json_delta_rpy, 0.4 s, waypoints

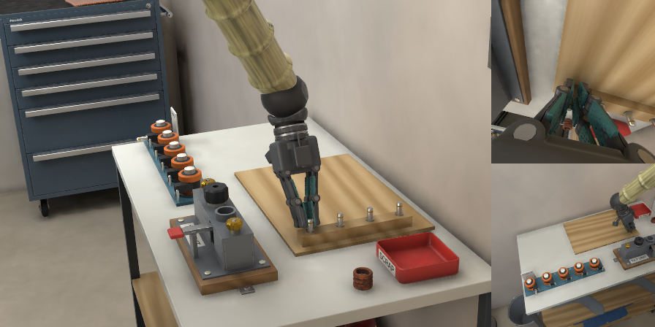R 795 -350 48, -2 -42 -91, 100 -3 0, 10. Camera 311 -1546 686, 28 88 -38, 95 -32 -6

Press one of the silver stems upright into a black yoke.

{"arm": {"position": {"x": -2.1, "y": 2.8, "z": 29.6}, "rotation": {"roll": -0.2, "pitch": -0.5, "yaw": -0.5}, "grip": 0.00}}
